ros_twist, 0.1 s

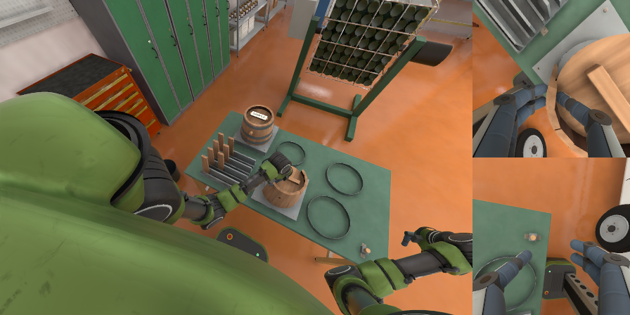R 427 -575 264, -23 -26 -94, -93 -24 30, 59, tips 0 -39 145, 12 37 146, -12 37 146. L 472 17 190, -15 14 -98, 71 -67 -21, 11, tips 0 15 145, 12 -14 146, -12 -13 146. Base. Camera 92 32 1003, 44 25 -86, 50 -87 0

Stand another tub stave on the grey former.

right_twist: {linear: {x: 0.000, y: 0.000, z: 0.000}, angular: {x: 0.00, y: 0.00, z: 0.00}}
right_gripper: {position: 0.059}
right_thumb: {thumb_x: 0.000, thumb_y: 0.000, thumb_z: 0.000}
right_index: {index_x: 0.000, index_y: 0.000, index_z: 0.000}
right_middle: {middle_x: 0.000, middle_y: 0.000, middle_z: 0.000}
left_twist: {linear: {x: 0.006, y: 0.010, z: 0.073}, angular: {x: 0.00, y: 0.00, z: 0.00}}
left_gripper: {position: 0.017}
left_thumb: {thumb_x: 0.000, thumb_y: 0.017, thumb_z: 0.001}
left_index: {index_x: 0.000, index_y: -0.017, index_z: 0.001}
left_middle: {middle_x: 0.000, middle_y: -0.017, middle_z: 0.001}
cmd_vel: {linear: {x: 0.000, y: 0.000}, angular: {z: 0.00}}
